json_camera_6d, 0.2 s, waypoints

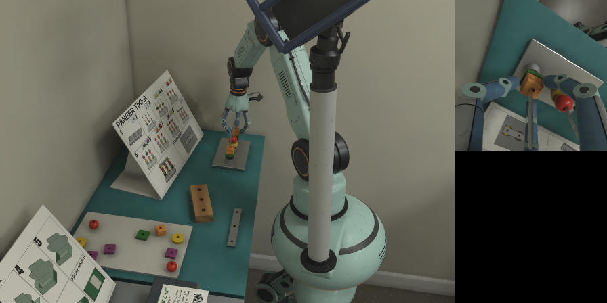R 31 -93 1677, -4 81 58, -17 57 -81, 40, tips 0 -28 146, 25 14 147, -24 14 146. Base. Camera 978, 4 -82 -58
{"arm": {"position": [0.031, -0.093, 1.677], "rotation": [0.984, 0.136, -0.115, -0.173, 0.566, -0.806], "gripper": 0.040, "thumb": [0.000, -0.028, 0.146], "index": [0.025, 0.014, 0.147], "middle": [-0.024, 0.014, 0.146]}, "base": [0.000, 0.000, 0.000]}

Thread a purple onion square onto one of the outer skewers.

{"arm": {"position": [0.033, -0.117, 1.660], "rotation": [0.983, 0.143, -0.115, -0.176, 0.559, -0.810], "gripper": 0.040, "thumb": [0.000, -0.027, 0.146], "index": [0.025, 0.014, 0.146], "middle": [-0.024, 0.014, 0.146]}, "base": [0.000, 0.000, 0.001]}
